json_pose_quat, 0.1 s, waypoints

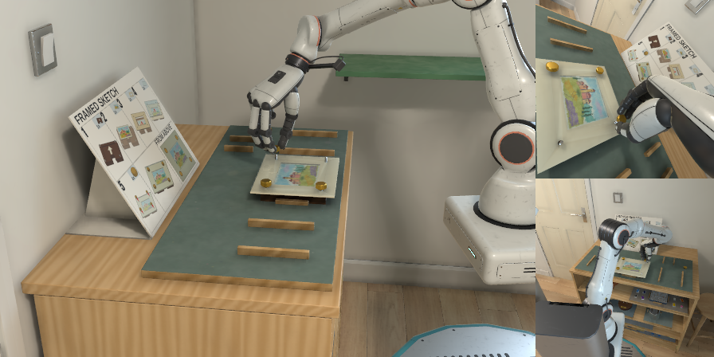R 588 -227 90, 1 -1 -100, 84 54 0, 15, tips 22 48 176, 33 85 177, 9 86 177, -15 61 79, -32 60 72. Base. Camera 709 1332 664, -6 -92 -39, -100 7 -1
{"arm": {"position": [0.588, -0.227, 0.090], "rotation": [0.007, 0.481, 0.877, -0.002], "gripper": 0.015, "thumb": [0.022, 0.048, 0.176], "index": [0.033, 0.085, 0.177], "middle": [0.009, 0.086, 0.177], "ring": [-0.015, 0.061, 0.079], "little": [-0.032, 0.060, 0.072]}, "base": [0.000, 0.000, 0.000]}

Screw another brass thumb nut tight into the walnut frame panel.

{"arm": {"position": [0.587, -0.225, 0.089], "rotation": [0.003, 0.481, 0.877, 0.001], "gripper": 0.001, "thumb": [0.022, 0.061, 0.172], "index": [0.032, 0.080, 0.176], "middle": [0.009, 0.080, 0.175], "little": [-0.030, 0.059, 0.073]}}
